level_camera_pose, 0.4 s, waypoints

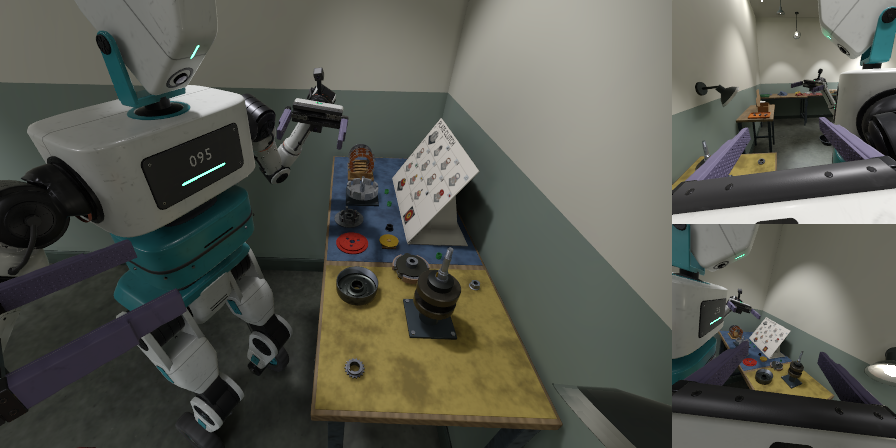R -202 247 227, 68 7 73, 73 -14 -67, 128. L -56 278 688, -8 7 -99, -99 -13 7, 128. Base. Camera 649, 1 61 79, 100 -1 0
R449562307568507573573486433128 L486570422492507401401487507128 B500500500

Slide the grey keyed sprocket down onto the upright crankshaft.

B517499439
